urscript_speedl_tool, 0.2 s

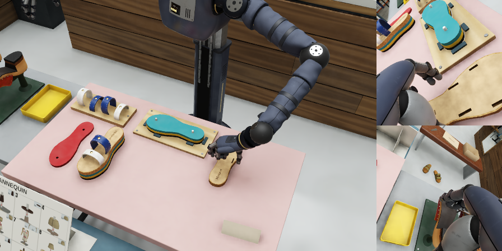R -541 715 1281, 0 100 0, -60 0 -80, 96, tips 15 -12 123, 21 106 124, 4 106 125, -13 107 122, -28 104 102. L 144 1049 839, -2 100 1, 92 2 -39, 80, tips 15 1 124, 24 -94 125, 7 -94 125, -10 -40 66, -21 -39 60. Base. Camera 1919, 1 73 69, 100 -1 0

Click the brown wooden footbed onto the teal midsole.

speedl(in_tool([0.000, 0.000, 0.000, 0.00, 0.00, 0.00]), a=5) # right
rq_move(0) # right
set_thumb([0.000, 0.000, 0.000]) # right
set_index([0.000, 0.000, 0.000]) # right
set_middle([0.000, 0.000, 0.000]) # right
set_ring([0.000, 0.000, 0.000]) # right
set_little([0.000, 0.000, 0.000]) # right
speedl(in_tool([0.000, 0.002, 0.071, 0.00, 0.00, 0.00]), a=5) # left
rq_move(68) # left
set_thumb([0.000, -0.028, 0.000]) # left
set_index([0.000, 0.026, 0.000]) # left
set_middle([0.000, 0.025, 0.000]) # left
set_ring([0.000, 0.000, 0.000]) # left
set_little([0.000, 0.000, 0.000]) # left
set_base([0.000, 0.000, 0.00])
